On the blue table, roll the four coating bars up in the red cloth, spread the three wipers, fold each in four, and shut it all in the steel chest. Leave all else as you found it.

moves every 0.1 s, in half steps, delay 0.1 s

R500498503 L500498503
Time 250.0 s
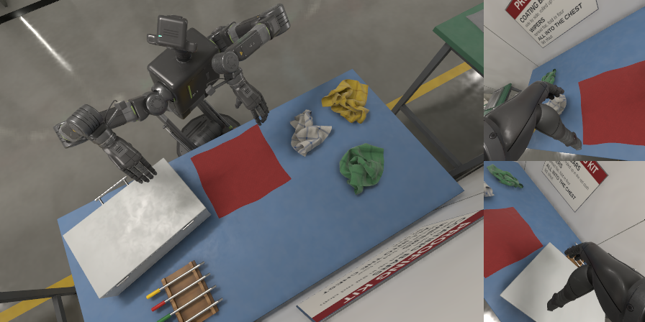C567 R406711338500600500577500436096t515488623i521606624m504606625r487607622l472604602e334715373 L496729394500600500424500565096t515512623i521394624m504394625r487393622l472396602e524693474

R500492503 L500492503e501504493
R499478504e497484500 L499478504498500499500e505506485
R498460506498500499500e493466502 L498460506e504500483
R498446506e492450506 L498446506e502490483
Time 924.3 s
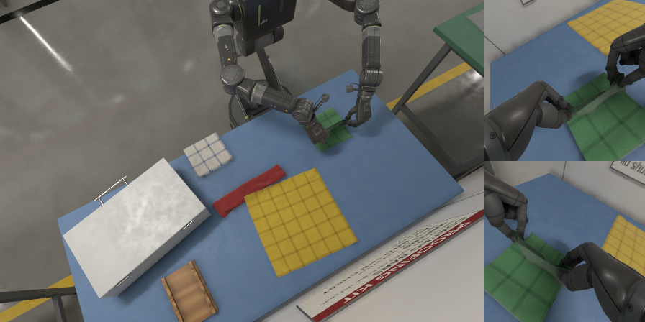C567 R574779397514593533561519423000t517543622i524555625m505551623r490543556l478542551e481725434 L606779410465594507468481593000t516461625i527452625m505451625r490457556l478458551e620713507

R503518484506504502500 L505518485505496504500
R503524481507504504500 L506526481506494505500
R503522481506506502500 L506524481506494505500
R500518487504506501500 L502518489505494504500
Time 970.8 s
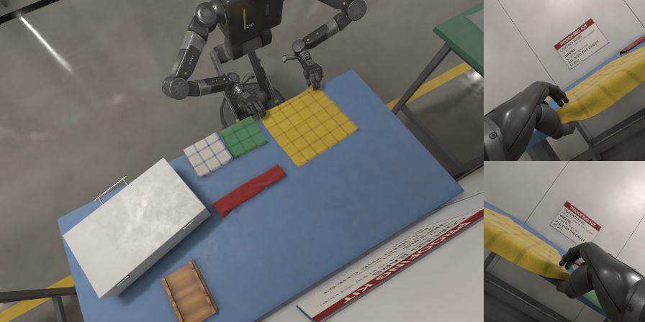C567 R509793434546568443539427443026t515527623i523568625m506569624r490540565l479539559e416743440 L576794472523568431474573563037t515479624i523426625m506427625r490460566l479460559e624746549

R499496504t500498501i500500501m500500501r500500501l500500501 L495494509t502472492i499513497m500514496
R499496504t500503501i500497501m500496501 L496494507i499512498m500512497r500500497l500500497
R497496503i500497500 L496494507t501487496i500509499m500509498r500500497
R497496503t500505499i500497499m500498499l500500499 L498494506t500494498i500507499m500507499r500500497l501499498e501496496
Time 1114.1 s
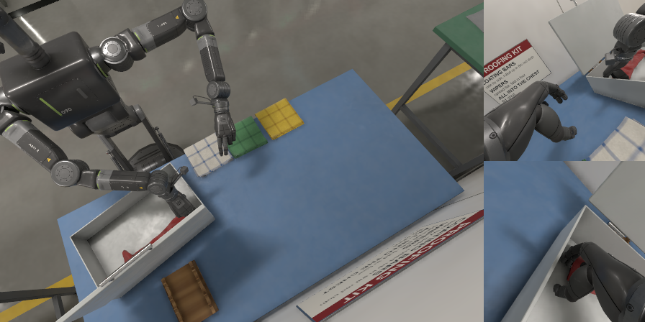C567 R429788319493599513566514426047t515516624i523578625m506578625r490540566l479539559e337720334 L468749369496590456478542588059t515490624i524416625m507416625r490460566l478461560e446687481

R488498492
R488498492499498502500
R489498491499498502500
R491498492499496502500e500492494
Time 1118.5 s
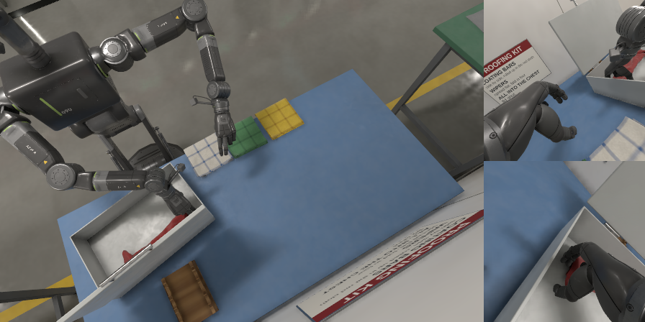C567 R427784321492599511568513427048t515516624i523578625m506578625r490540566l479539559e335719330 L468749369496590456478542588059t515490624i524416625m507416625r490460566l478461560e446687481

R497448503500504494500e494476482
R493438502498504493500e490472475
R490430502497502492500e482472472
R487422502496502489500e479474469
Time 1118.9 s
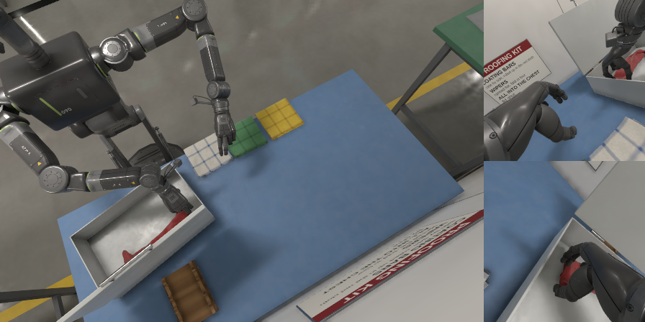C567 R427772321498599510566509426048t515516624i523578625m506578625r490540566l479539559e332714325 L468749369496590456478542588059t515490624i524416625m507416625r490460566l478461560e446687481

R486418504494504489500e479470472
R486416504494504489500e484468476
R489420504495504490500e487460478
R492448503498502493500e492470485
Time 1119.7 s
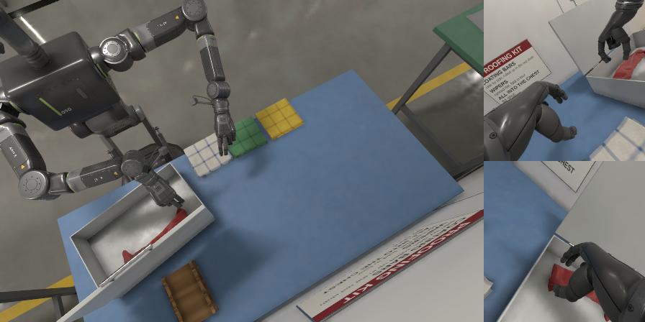C567 R424753321507600506564500424048t515516624i523578625m506578625r490540566l479539559e327706318 L468749369496590456478542588059t515490624i524416625m507416625r490460566l478461560e446687481

hold
R496498499 L494496498 B499501500
R495498496 L494496495 B498502500
R494498495 L494496492 B498503500
R494498492 L492496491 B497504500
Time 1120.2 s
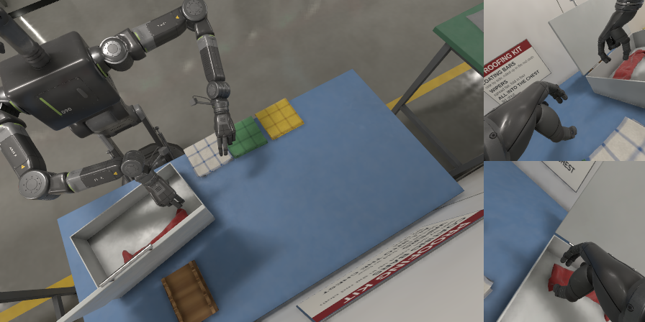C567 R424753322507600506564500424048t515516624i523578625m506578625r490540566l479539559e327706319 L468749369497590456478542588059t515490624i524416625m507416625r490460566l478461560e447687481

R492498488 L492496488 B496505500
R491498487 L489496485 B495506500
R489498485 L487496484 B495507500
R489498482 L487496481 B494508500
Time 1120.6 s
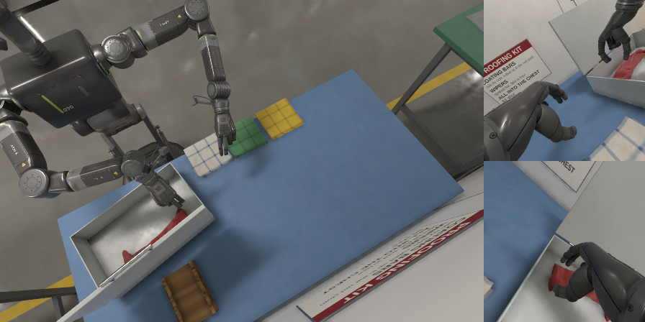C567 R424753322507600506564500424048t515516624i523578625m506578625r490540566l479539559e326706321 L468749370496590456478542588059t515490624i524416625m507416625r490460566l478461560e449687482

R489498480 L487496478 B494508500
R489496480 L486496477 B493509500
R486496477 L484496476 B493510500
R484498476 L483496474 B492511500
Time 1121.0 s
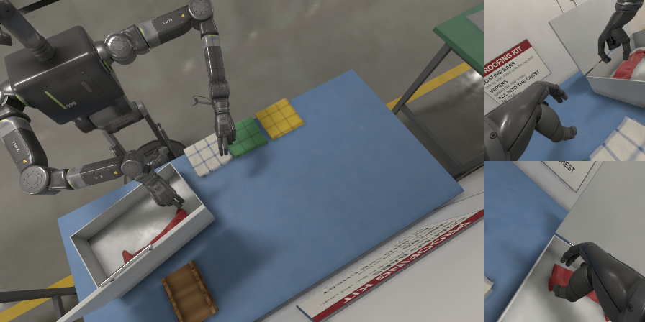C567 R424753321507600506564500424048t515516624i523578625m506578625r490540566l479539559e326706323 L468749369496590456478542588059t515490624i524416625m507416625r490460566l478461560e453689483

R486498477 L483496474 B491511500
R485498474 L482496472 B491512500
R484496473 L484496473 B491512500
R484498470 L484498470 B491513501
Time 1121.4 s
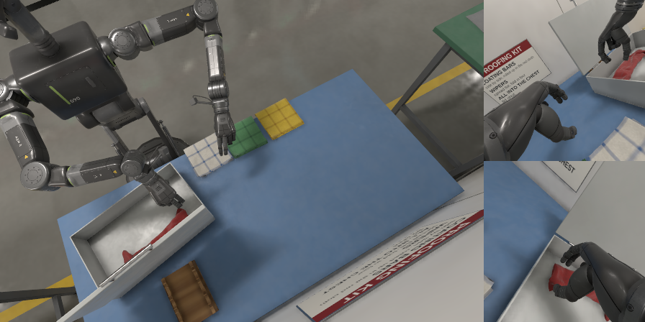C567 R424753322507600506565500424048t515516624i523578625m506578625r490540566l479539559e325706327 L468749369496590456478542588059t515490624i524416625m507416625r490460566l478461560e457691485

R485498468 L484498470 B490513500
R484498470 L484498470 B490513500
R482496472 L484498470 B490513500
R481498470 L482496472 B490513500
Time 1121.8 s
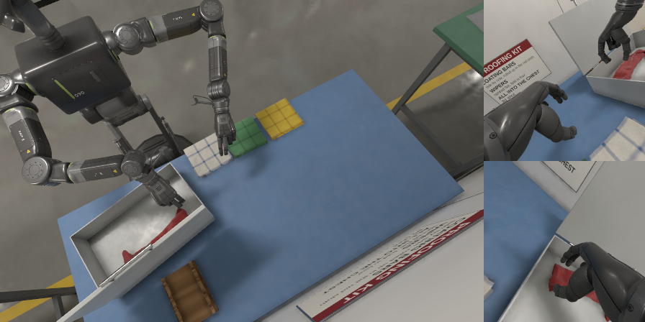C567 R425753322507600506565500424048t515516624i523578625m506578625r490540566l479539559e325706332 L469749370496590456478542588059t515490624i524416625m507416625r490460566l478461560e462695487

R484498470e488492492 L481498470 B490513500
R485498471 L484496470 B490513500
R484496470 L484498470 B490513500
R484498470 L485498471 B490513500
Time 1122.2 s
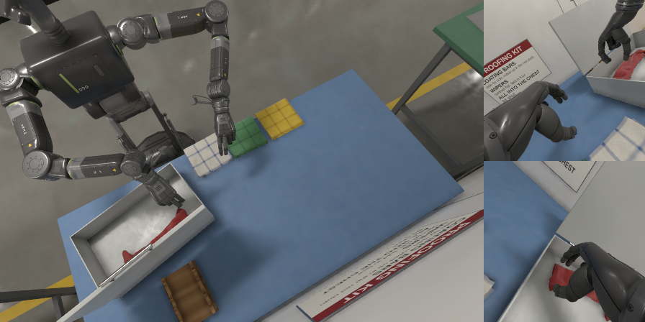C567 R425754322507600506564500424048t515516624i523578625m506578625r490540566l479539559e325705337 L468749370496590456478542588059t515490624i524416625m507416625r490460566l478461560e466699489

R484496473 L484498473e507510474 B491512501
R484498473 L484496473 B491512500
R485498474 L485496474 B491511500
R485498474 L485498474 B492511500
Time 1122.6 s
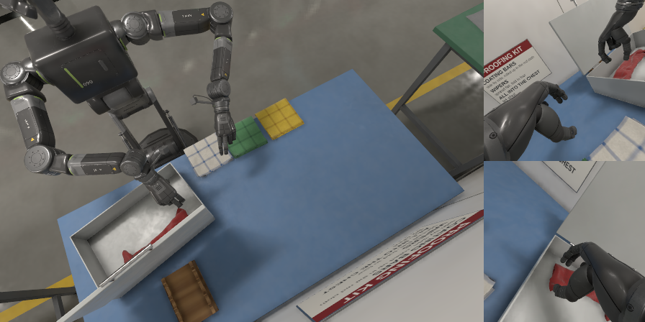C567 R425754322507600506565500424048t515516624i523578625m506578625r490540566l479539559e325705342 L468749370496590456478542588059t515490624i524416625m507416625r490460566l478461560e470701489

R487496478 L487498478 B493510500
R487498478 L487498478 B493509500
R489498480 L489498480 B493508500
R489498482 L489496482 B494508500
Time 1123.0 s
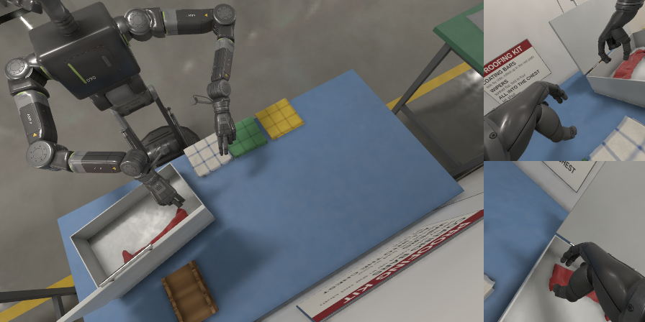C567 R425754322507600506565500424048t515516624i523578625m506578625r490540566l479539559e325705345 L468749370496590456478542588059t515490624i524416625m507416625r490460566l478461560e472704490

R489496485 L489496485 B495507500
R492496488 L491498487 B495506500
R492498488 L492498488 B496505500
R492498491 L492496491 B497504500
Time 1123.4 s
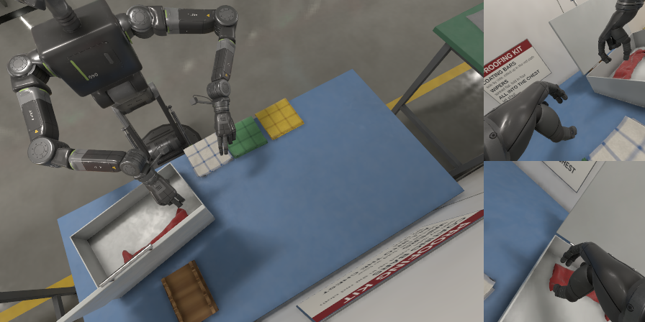C567 R425753322507600506565500424048t515516624i523578625m506578625r490540566l479539559e326705348 L468749370497590456478542588059t515490624i524416625m507416625r490460566l478461560e474705490

R492498493 L492496493 B498503500
R494498495 B498502500
L496498499
hold
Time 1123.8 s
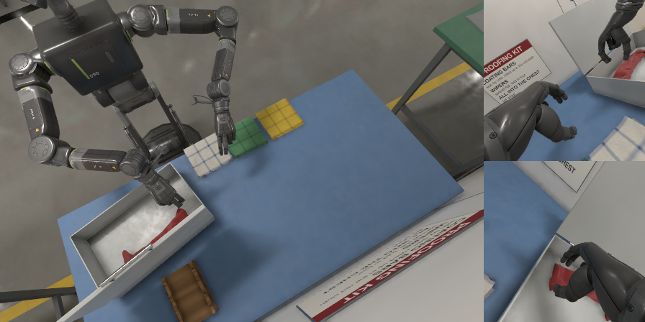C567 R425753322507600506565500424048t515516624i523578625m506578625r490540566l479539559e326705349 L468749370497590456478542588059t515490624i524416625m507416625r490460566l478461560e474706490

hold
hold
R473494476 L476514519494496498500t500497500i500501500m500501500
R447490454 L453532539487490497500t501492500i500503500m499503500r500500499l501500498
R432488441501500498500 L438540550484488497500t500497500i500501500m500501500r500500501l501500500
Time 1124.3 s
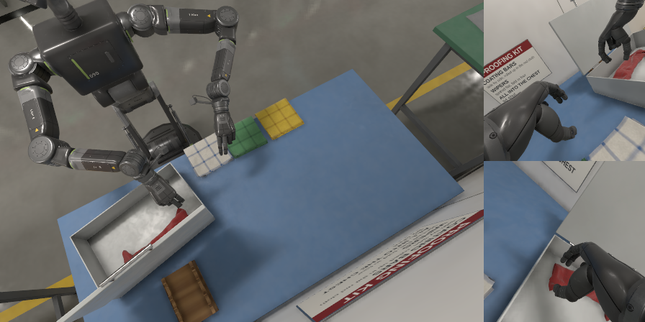C567 R422753319506600506564500424048t515516624i523578625m506578625r490540566l479539559e322705348 L466751372498589454477544587057t515489624i524416625m507417625r490460565l478461560e473709494

R433488442 L438536547484488497500t500501500i500501500
R435488441501500498500 L440538546484488497500l500500501
R436490439e457490489 L442540545483488496500
R436490442 L446540544484488494500
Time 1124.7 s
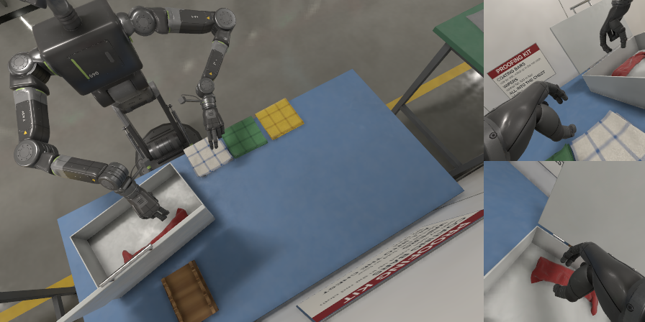C567 R408751307507600507565500424048t515516624i523578625m506578625r490540566l479539559e311704345 L454759381504583444470554578055t515488624i524418625m507417625r491460566l479461560e467719503

R435490444501500498500 L449538541485488495500t500499500
R431492446 L455536537487490497500t500499500i500501500m500501500e468542525
R428494446501500498500 L460536534490494496500
R428494446 L465536531491496495500
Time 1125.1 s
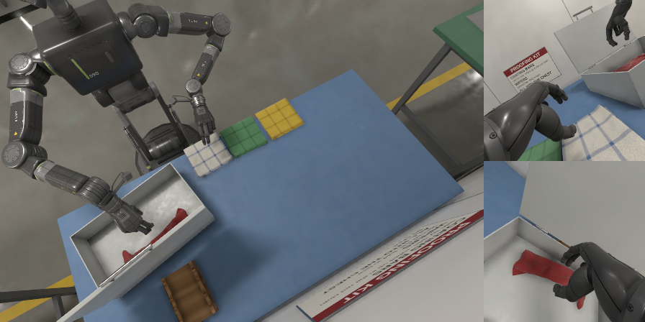C567 R395750295508599507565500424048t515516624i523578625m506578625r490540566l479539559e302704344 L445767389511577437466563570054t515487624i524418625m507418625r491460566l479461560e460728509

R428496449501500498500 L471534528494496495500
R427496450503500497500 L474534527494496495500
R427494450 L474536527493496496500
R434494454500500497500e473492498 L475538526493494496500
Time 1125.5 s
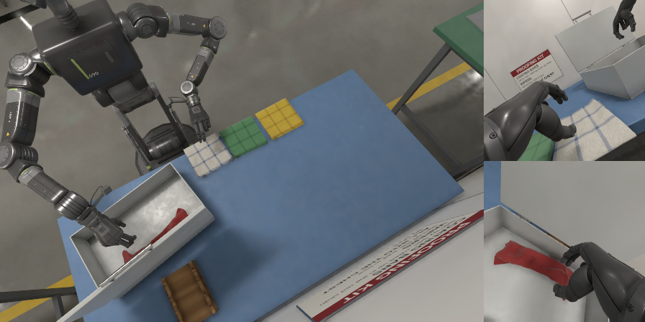C567 R381749284509599509565501424048t515516624i523578625m506578625r490540566l479539559e295704344 L439774395515573433466567566054t515487624i524419625m507418625r491460566l479461560e454734513

R443494462 L479536521493494496500t500498500i500502500m500502500
R458496472501500498500 L484538515t500496500r500500499
R475496483 L492540509t500499500
R490498494 L497542503t500496500i500502500m500502500
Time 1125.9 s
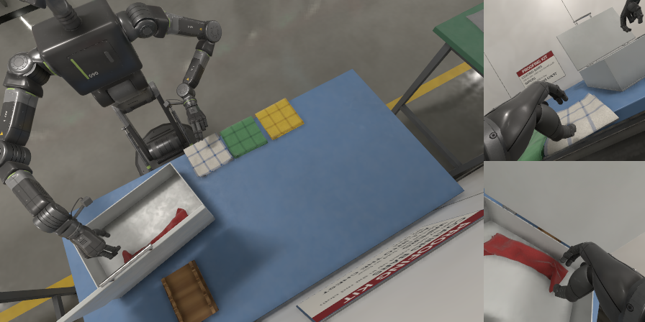C567 R370749277511599509565500424048t515516624i523578625m506578625r490540566l479539559e292703344 L435782399519570431465571562050t515485624i524420625m507420625r491460566l479461560e448740515

L500544500t500501500i500501500m500501500e489516491
L500544500r500500501
L500540500i500499500
L500524500
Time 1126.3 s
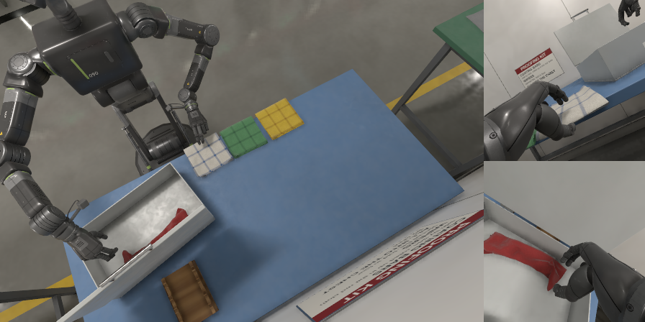C567 R369749276511599509565500424048t515516624i523578625m506578625r490540566l479539559e292703344 L436791398519570431465571562049t515485624i524421625m507421625r491460566l479461560e446743513

R499498502 L499508502
hold
hold
hold
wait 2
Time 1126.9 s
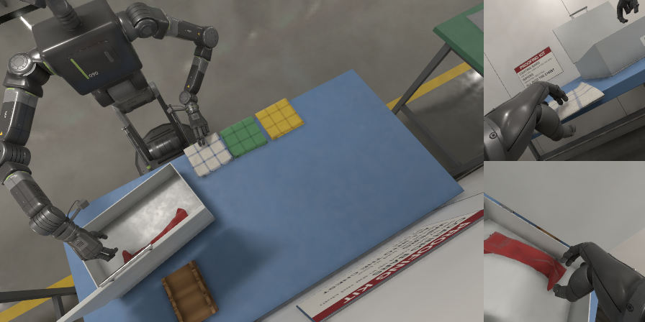C567 R369749276511599509565500424048t515516624i523578625m506578625r490540566l479539559e292703344 L435793398519570431465570562050t515486624i524421625m507421625r491460566l479461560e445744513

R502498501 L503500503
L505500504
hold
R500496503
hold
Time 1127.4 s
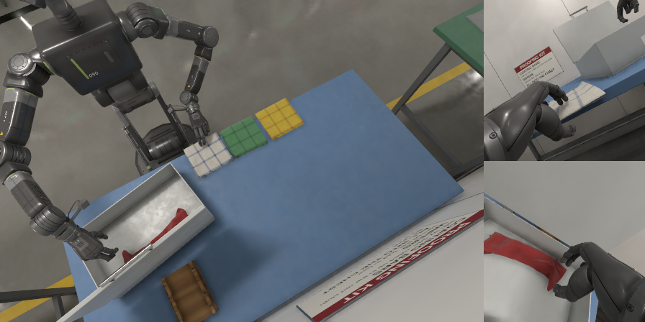C567 R370749276511599509565500424048t515516624i523578625m506578625r490540566l479539559e292703344 L436794399519570431465570562050t515486624i524421625m507421625r491460566l479461560e445743513

hold
L502500494t500499500i500501500
L506500487t500494500i500503500m500502500r499500498l500500499
L509498481t500499500i500501500m500501500r499500500l500499500
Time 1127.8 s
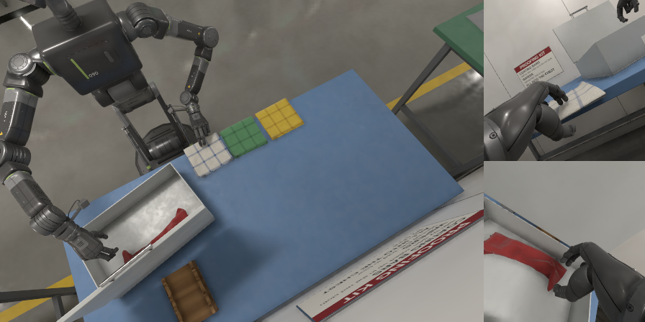C567 R370748276511599509565500424048t515516624i523578625m506578625r490540566l479539559e292703344 L437794397519570431465570562048t515484624i524422626m507421625r490460566l479461560e445744512

L509498481l500499500
L509498481l500500501
R499498502 L509498484t500498500i500503500m500502500
Lt500495500i500505500m500505500
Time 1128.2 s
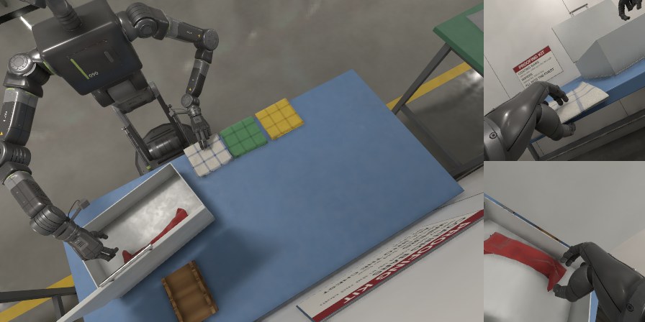C567 R370749276511599509565500424048t515516624i523578625m506578625r490540566l479539559e292703344 L439794393519570431465570562046t515484624i524423626m507422625r490460566l478461560e445745509

L500494500i500505500
L496492507t500496500i500505500m500505500
L496492507t500497500i500505500m500504500
L498492506t500497500m500504500
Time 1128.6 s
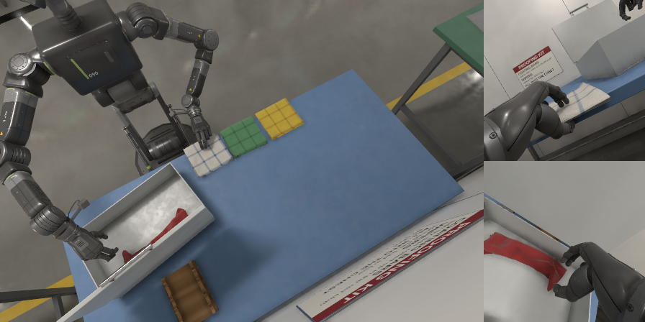C567 R370749276511599509565500424048t515516624i523578625m506578625r490540566l479539559e292703344 L438793394519570431465570562034t515479624i524429626m507429625r490460566l478461560e446745510

L498494506t500494500i500505500m500505500
L498494506t500490500i500505500m500504500
L497494503t500491500i500506500m500505500
L497492503t500496500i500505500m500505500
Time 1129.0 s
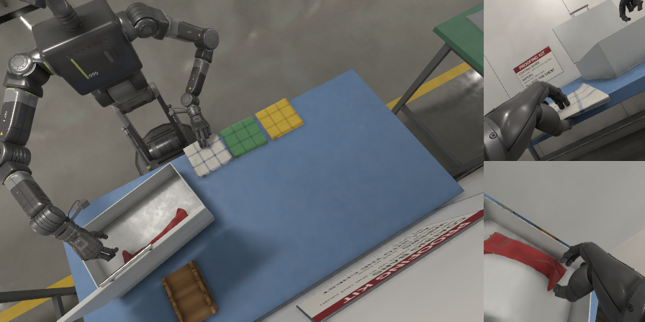C567 R370749276511599509565500424048t515516624i523578625m506578625r490540566l479539559e292703344 L438792394519570431465570562020t515470624i524436626m507434625r490460566l478461560e446744511

Lt500498500m500505500
L498494506t500493498i500504499m500503499r500500499l501500499
L498494506t501491498i499505499m500503499r500500497l501500497
Lt501491498i499505499m500503499
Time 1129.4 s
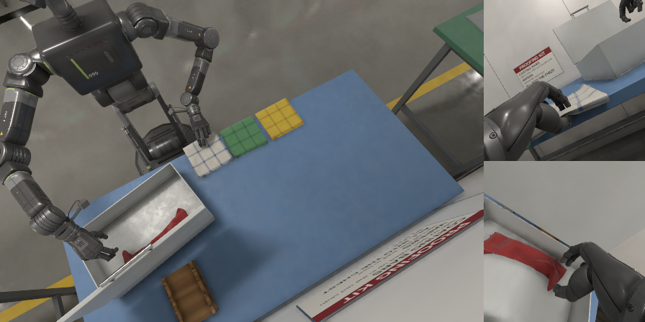C567 R370749276511599509565500424048t515516624i523578625m506578625r490540566l479539559e292703344 L438791395519570431465570562008t516463623i523441625m507439624r490460565l479461559e446744511

L497496503t500493498i499504499m499503499r500500497l500500497
L497496503t500494498i500504499m499503499r500499497
L497496503t500498499i500502499l500499498
L497496503t500497499i500503499
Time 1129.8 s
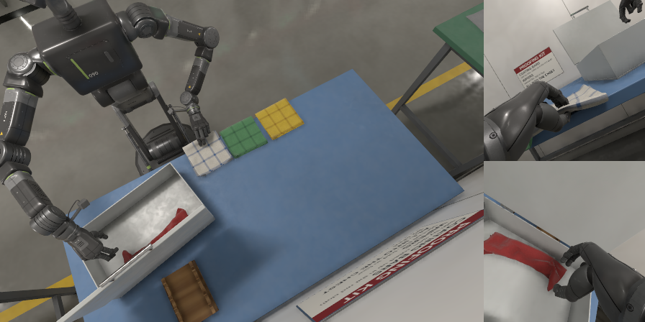C567 R370749276511599509565500424048t515516624i523578625m506578625r490540566l479539559e292703344 L438791395519570431465570562002t516459622i523443625m506442624r490459561l478460556e446744512

L497496503t500495499m500502499
Lt500494498i499504499m500503499
Lt501493498i499505499r500500499
Lt501492497i499506498m500504499l500500499
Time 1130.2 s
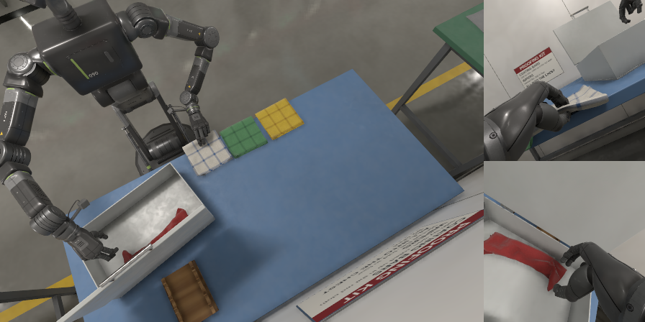C567 R370749276511599509565500424048t515516624i523578625m506578625r490540566l479539559e292703344 L437790396519570431465570562001t516459622i523443625m506442624r490459561l478460555e446743512

Lt501490497i499507498m500505499r500499499
Lt501489496m500505498r500499499
Lt501487495i499508497m500506497r500499499l501500499
Lt501486495i499509497m500507497r500500499
Lt501485494r500500499
Lt501484493i498510496m499508496r500500499l500499499
Lt502482493i498511496m499509496r500499499
Lt502481492r500499498
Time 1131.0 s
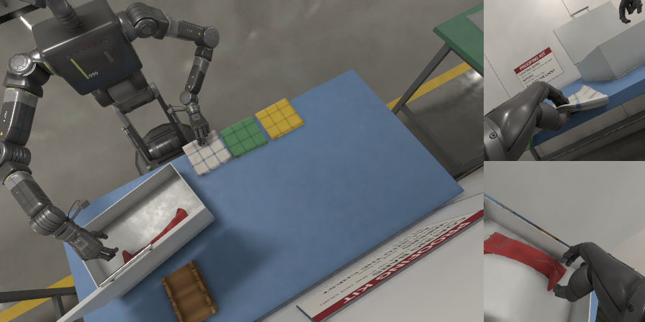C567 R370749276511599509565500424048t515516624i523578625m506578625r490540566l479539559e292703344 L437790396519570431465570562000t516459623i524444625m506444624r490458559l478459553e446743512

L501488498502500501500t502480491i497512495l500500499
L505476491506500502500t502479490i497513495m500510495
L509468487507500504500t502478490i497514495m500511495
L509466487507500504500t503477489i497514494r500500499l500499499
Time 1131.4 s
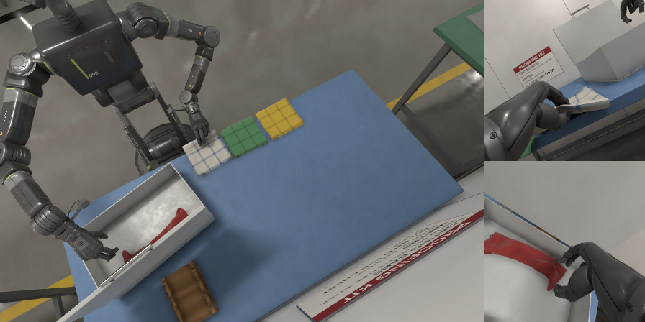C567 R370749276511599509565500424048t515516624i523578625m506578625r490540566l479539559e292703344 L438787394517572433464568564000t516458623i524444625m507444624r490457557l478459552e448742511

L509466487507500504500i496514494
L509466487507500504500m498511494
L507464485507500504500i497515494r500499499
L509462484507500504500e530480481
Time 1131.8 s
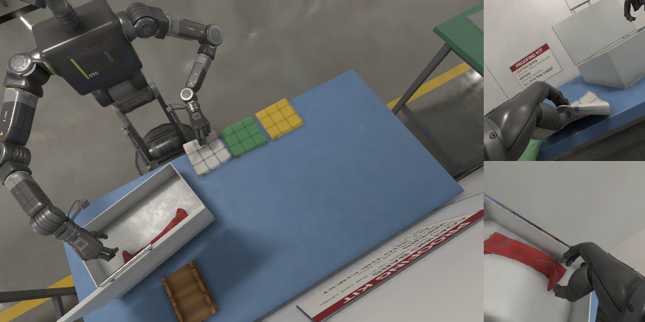C567 R370749276511599509565500424048t515516624i523578625m506578625r490540566l479539559e292703344 L440780391515576437462563568000t515458623i523444625m506445624r490457556l478458551e452739509

L511460481509500505500e532476475
L514458478510498506500i497514494
L512456476512498508500
L514454475513498509500
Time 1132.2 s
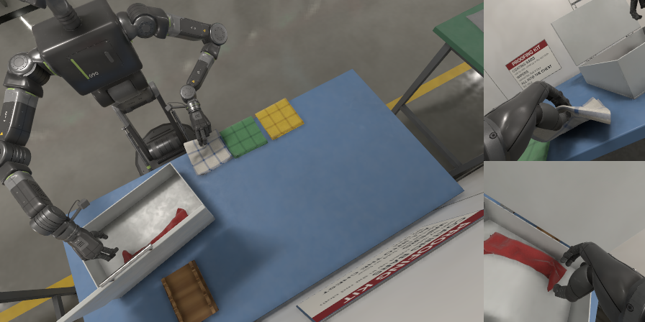C567 R370748276511599509565500424048t515516624i523578625m506578625r490540566l479539559e292703344 L443772387513581443459557572000t515458623i525445625m506445624r490457556l478458551e458734503

L514452475513498509500t503477489
L514452475515498507500
L512454476513498506500
L514454475513498506500
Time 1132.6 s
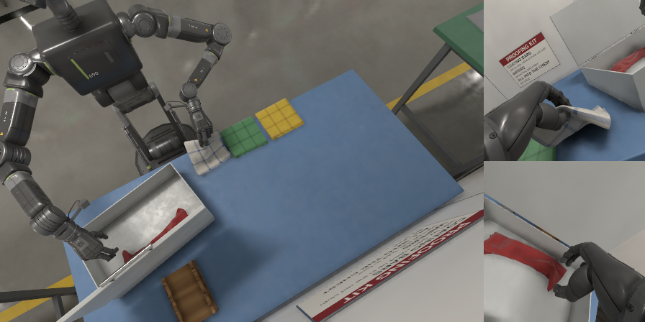C567 R370749276511599509565500424048t515516624i523578625m506578625r490540566l479539559e292703344 L446763381509587452455547576000t515458623i525446625m506445624r490457556l478458551e464730496

L514452475513498509500
L514448472513498509500
L511446469513498509500
L509442465515496510500e517480438
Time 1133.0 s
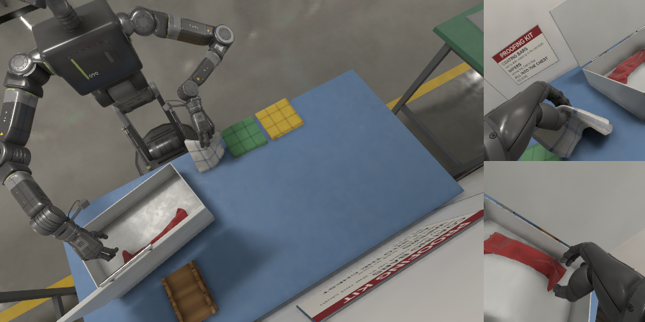C567 R370749276511599509565500424048t515516624i523578625m506578625r490540566l479539559e292703344 L448754376504592460452537580000t515458623i525446625m506445624r490457556l478458551e467726487

L507440464516496512500e515478431
L509436463518496510500e510478427
L507436461516496509500e504480422
L506436463515494510500e501478422
